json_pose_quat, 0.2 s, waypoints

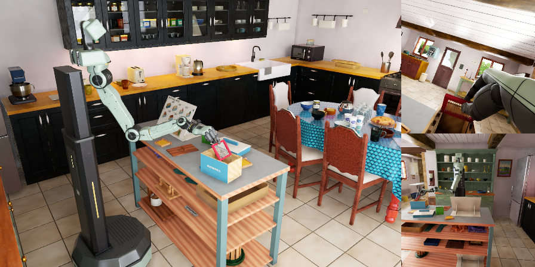R 523 -592 212, 32 -59 -74, -6 -79 61, 0, tips 20 46 148, 22 68 150, 8 54 76, -14 52 67. Base. Camera -694 -1856 1007, 60 70 -39, 76 -65 -1
{"arm": {"position": [0.523, -0.592, 0.212], "rotation": [0.323, 0.932, 0.026, 0.163], "gripper": 0.000, "thumb": [0.020, 0.046, 0.148], "index": [0.022, 0.068, 0.150], "middle": [0.008, 0.054, 0.076], "ring": [-0.014, 0.052, 0.067]}, "base": [0.000, 0.000, 0.000]}

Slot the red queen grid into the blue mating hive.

{"arm": {"position": [0.525, -0.597, 0.215], "rotation": [0.285, 0.945, 0.025, 0.159], "thumb": [0.024, 0.062, 0.142], "index": [0.025, 0.052, 0.144], "middle": [0.008, 0.054, 0.075], "ring": [-0.013, 0.052, 0.067]}}
